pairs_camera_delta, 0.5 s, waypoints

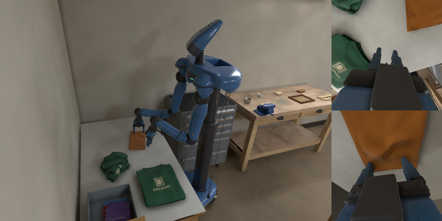R -265 208 2099, -3 88 48, -99 3 -11, 81. L -137 270 1736, -23 88 42, 33 -34 88, 32. Base. Camera 1206, 3 -88 -48

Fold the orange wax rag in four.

R: position x=+3 y=-33 z=-20 rotation rx=-0.1 ry=+1.1 rz=+0.7 grip=+1 | L: position x=+1 y=-1 z=-2 rotation rx=+0.2 ry=-0.3 rz=-0.4 | base forward=+0 left=+0 turn_left=+0.0
